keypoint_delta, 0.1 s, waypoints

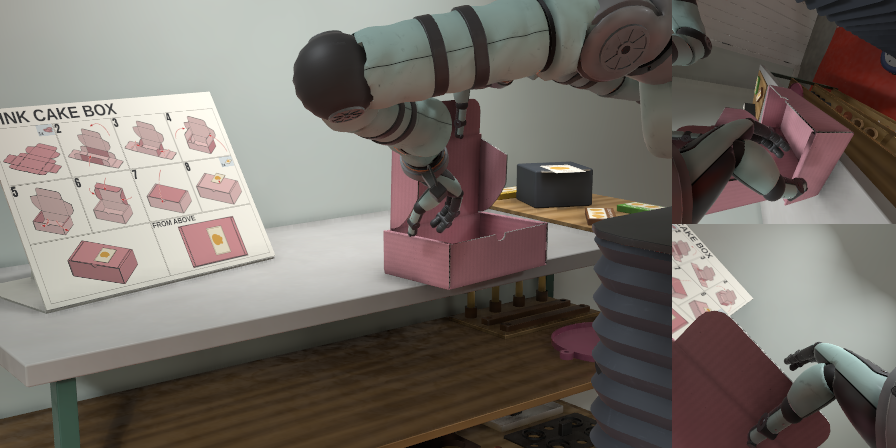R 158 153 1626, -32 87 38, -57 -49 66, 81, tips 13 -11 103, 18 89 104, 3 89 105. L 126 301 1471, -32 87 38, -76 0 -65, 40, tips 13 -13 104, 17 -66 105, 3 -66 105. Base. Camera 385, 0 20 98, 100 2 0

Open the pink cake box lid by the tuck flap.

R500499500500501499500501500t500500500i500500500m500501501 L491521509497500497503499503t500500500i500500500m500500500 B500500500
